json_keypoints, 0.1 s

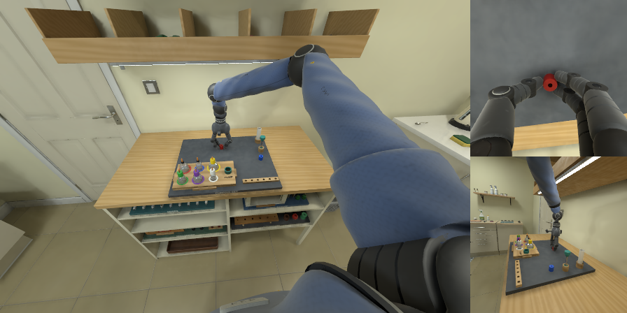R 940 -234 43, 1 2 -100, 46 89 2, 18, tips 0 -21 177, 15 20 178, -15 18 179. Base. Head -20 41. Camera 137 -34 674, 70 -26 -66, -34 -94 0
{"arm": {"points": [938.9, -236.0, 163.4, 931.5, -250.8, 43.0, 948.9, -217.0, 43.8], "thumb": [0.0, -21.3, 177.2], "index": [15.2, 20.3, 178.4], "middle": [-15.2, 18.2, 179.1]}, "base": [0.0, 0.0, 0.000], "head": [-0.352, 0.718]}

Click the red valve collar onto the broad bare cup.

{"arm": {"points": [939.4, -235.9, 163.7, 935.7, -243.3, 43.5, 945.7, -223.9, 44.0], "thumb": [0.0, -10.3, 172.2], "index": [15.2, 12.3, 175.4], "middle": [-15.2, 9.2, 175.1]}}
